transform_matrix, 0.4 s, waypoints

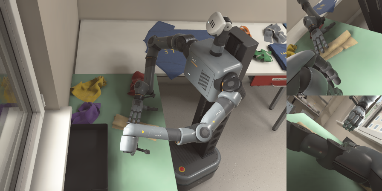R 455 -85 759, 27 33 -90, 58 69 43, 96, tips 124 1 32, 33 143 96, 6 153 101, -22 145 97. L 621 162 882, 3 3 -100, 58 82 4, 7, tips 17 -35 124, 25 -58 125, 6 -58 124, -14 -59 121. Base. Camera 1052 847 2133, -39 -58 -72, -87 48 8
right matrix: -0.770 0.579 0.269 0.455 0.638 0.693 0.335 -0.085 0.007 0.429 -0.903 0.759; gripper: 0.096; thumb: 0.124 0.001 0.032; index: 0.033 0.143 0.096; middle: 0.006 0.153 0.101; ring: -0.022 0.145 0.097
left matrix: -0.817 0.576 0.027 0.621 0.577 0.816 0.034 0.162 -0.003 0.043 -0.999 0.882; gripper: 0.007; thumb: 0.017 -0.035 0.124; index: 0.025 -0.058 0.125; middle: 0.006 -0.058 0.124; ring: -0.014 -0.059 0.121
base: 0.000 0.000 0.000

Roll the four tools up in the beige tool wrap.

right matrix: -0.770 0.579 0.269 0.455 0.639 0.693 0.334 -0.085 0.007 0.429 -0.903 0.754; index: 0.034 0.143 0.096; middle: 0.006 0.152 0.102; ring: -0.022 0.144 0.097
left matrix: -0.817 0.576 0.030 0.621 0.576 0.816 0.035 0.162 -0.004 0.046 -0.999 0.882; thumb: 0.017 -0.034 0.124; index: 0.025 -0.059 0.125; middle: 0.006 -0.058 0.125; ring: -0.014 -0.058 0.121
